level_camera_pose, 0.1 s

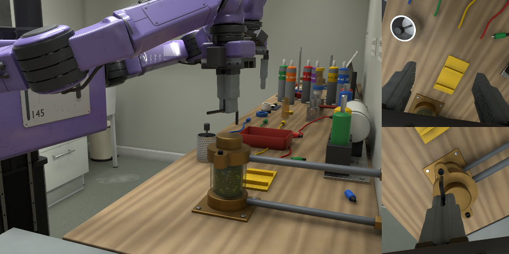R 74 125 735, 4 100 -4, 74 -5 -67, 4. L 139 106 967, 0 100 1, 99 0 -15, 76. Base. Camera 323, 0 22 98, 100 0 0
R519531434504600496574495433004 L535526492500600501599500485076 B500500500

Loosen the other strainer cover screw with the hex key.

R516530436500600495520495402000
